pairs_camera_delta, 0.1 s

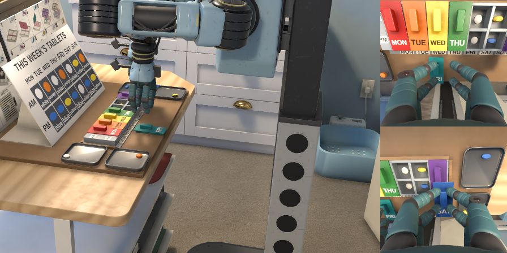R -151 -141 1725, -2 90 44, 20 -43 88, 8, tips 18 -13 131, 19 12 131, -19 12 130, -19 -12 130. L -133 -59 1571, -5 90 44, 20 -42 88, 22, tips 19 19 131, 19 -19 131, -19 -19 131, -19 19 131. Base. Camera 1492, 3 -90 -43

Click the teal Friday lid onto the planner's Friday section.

R: position x=-45 y=+24 z=-32 rotation rx=-0.1 ry=-0.1 rz=+0.8 grip=-8 thumb thumb_x=+0 thumb_y=+13 thumb_z=-5 index index_x=+1 index_y=-21 index_z=-10 middle middle_x=+1 middle_y=-17 middle_z=-8 ring ring_x=+1 ring_y=+16 ring_z=-7 | L: position x=+9 y=+26 z=-15 rotation rx=-0.7 ry=+0.3 rz=-0.8 grip=-1 thumb thumb_x=+0 thumb_y=+0 thumb_z=+0 index index_x=+0 index_y=+0 index_z=+0 middle middle_x=+0 middle_y=+0 middle_z=+1 ring ring_x=+0 ring_y=+0 ring_z=+0 | base forward=+0 left=+0 turn_left=+0.0
